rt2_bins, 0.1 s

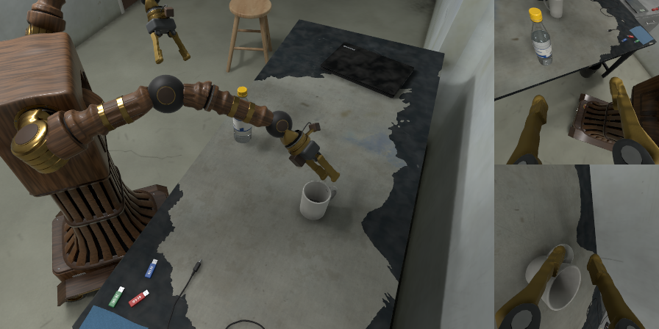R 733 -446 120, 55 -53 -64, 12 -71 69, 38. L 418 68 249, 10 -73 -67, -81 -45 37, 100. Camera 306 -944 914, 22 59 -77, 94 -34 0

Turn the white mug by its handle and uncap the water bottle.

0 130 124 123 128 128 128 158 128 128 128 128 128 128 0
